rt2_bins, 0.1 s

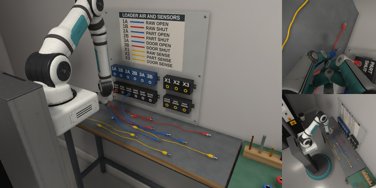R 509 227 994, 40 55 -73, 90 -38 21, 14, tips 0 -10 146, -13 4 120, 15 22 108, -6 6 148, 20 7 92. Base. Camera -322 -642 1646, 73 51 -46, 56 -83 -4

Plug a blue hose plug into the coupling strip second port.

0 132 127 131 127 127 113 255 128 128 128 128 128 128 128 128 128 128 128 128 128 128 128 128 128 128
